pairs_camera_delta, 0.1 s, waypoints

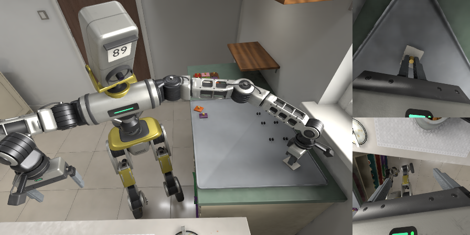R -358 226 556, 8 73 67, -94 28 -19, 110. L 521 196 805, 8 74 67, -83 43 -37, 13. Base. Camera 753, -8 -73 -67

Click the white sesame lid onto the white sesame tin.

R: position x=-1 y=-1 z=+0 | L: position x=-16 y=-64 z=-32 rotation rx=+0.6 ry=+0.3 rz=+0.1 grip=-13 | base forward=+0 left=+0 turn_left=+0.0
